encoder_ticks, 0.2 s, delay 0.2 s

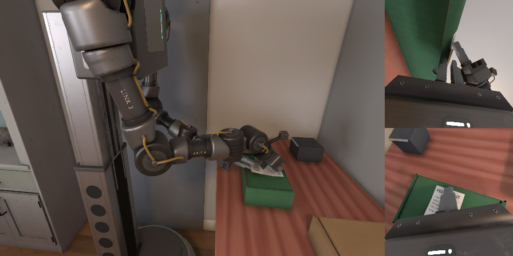R joints 9 -5 -21 84 -7 -50 2, 570 -25 89, 62 34 -71, 44 -90 -5, 0. L joints -11 -7 -26 82 5 5 -96, 472 -11 88, 91 -37 -19, 20 -1 98, 10. Torso joints 926. Base. Camera 299 -685 513, -7 92 -38, 100 8 0
2149,1991,1813,3006,1974,1481,2076,0,1924,1972,1749,2979,2101,2100,957,10,926,0,0,2048

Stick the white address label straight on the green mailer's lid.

2153,1989,1815,2991,1971,1484,2076,1,1854,2005,1738,3063,2097,2067,960,10,926,0,0,2048
